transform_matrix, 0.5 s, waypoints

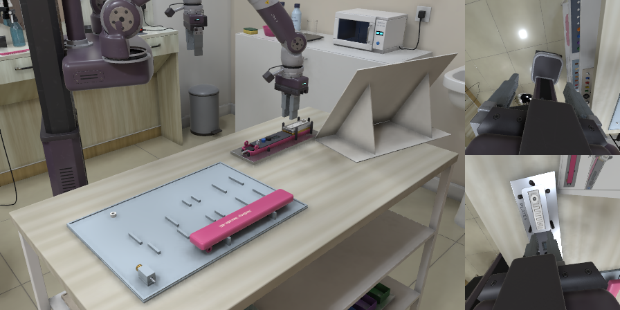R 534 -261 94, 1 0 -100, 38 -93 0, 20. L 333 108 236, 0 0 -100, 0 -100 0, 94. Base. Camera -70 -1414 572, 30 85 -43, 94 -34 0
right matrix: 0.925 0.380 0.006 0.534 0.380 -0.925 0.000 -0.261 0.005 0.003 -1.000 0.094; gripper: 0.020
left matrix: 1.000 0.000 -0.003 0.333 0.000 -1.000 0.000 0.108 -0.003 0.000 -1.000 0.236; gripper: 0.094
base: 0.000 0.000 0.000

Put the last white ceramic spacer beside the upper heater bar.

right matrix: 0.922 0.387 -0.004 0.354 0.387 -0.922 0.003 -0.342 -0.003 -0.004 -1.000 0.096
left matrix: 1.000 0.000 -0.001 0.333 0.000 -1.000 0.001 0.108 -0.001 -0.001 -1.000 0.236
